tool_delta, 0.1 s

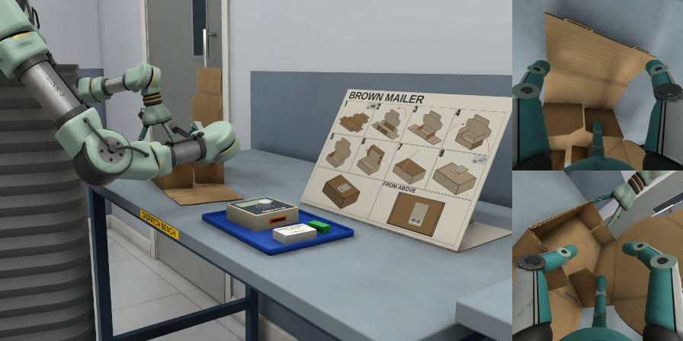R -170 227 1388, -38 24 90, 80 -41 44, 69, tips 0 -42 146, 43 25 147, -28 24 145. L -297 271 1682, 19 98 5, 30 -10 95, 142, tips 0 82 146, 71 -41 146, -71 -41 147. Base. Camera 1125, 0 20 98, 100 0 0

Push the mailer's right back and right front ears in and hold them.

R487493501500499498513t500492500i500500500m485501502 L466477503486494501500t500500500i500500500m501500500 B500500500
